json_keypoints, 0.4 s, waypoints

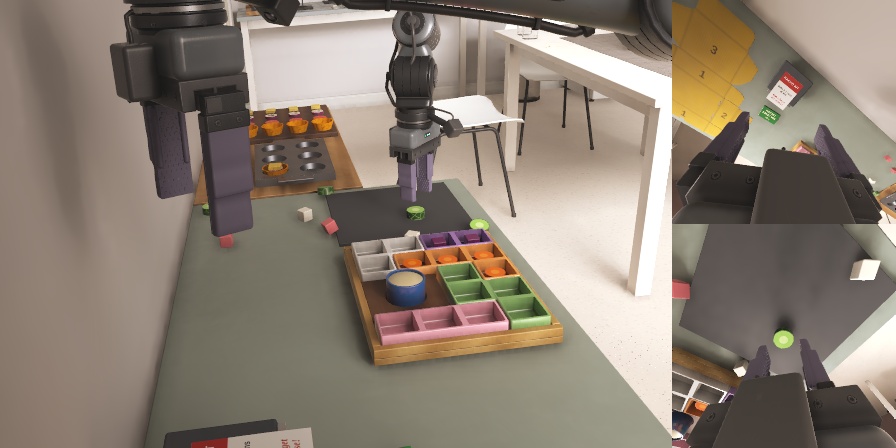R -74 -357 61, 0 0 -100, -87 -49 0, 44. L 394 186 337, 5 4 -100, 22 -98 -3, 94. Base. Camera 462 658 517, -32 -86 -41, -93 37 -7
{"right": {"points": [-74.2, -357.3, 180.7, -46.7, -341.7, 60.6, -102.2, -373.3, 60.8]}, "left": {"points": [388.1, 181.4, 456.6, 406.1, 130.8, 335.1, 381.5, 242.1, 338.6]}, "base": [0.0, 0.0, 0.000]}

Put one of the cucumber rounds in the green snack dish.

{"right": {"points": [-74.9, -355.9, 146.8, -48.6, -341.0, 26.8, -101.6, -371.2, 26.9]}, "left": {"points": [388.0, 181.6, 456.7, 406.0, 131.0, 335.2, 381.4, 242.3, 338.7]}, "base": [-0.2, -0.1, 0.000]}
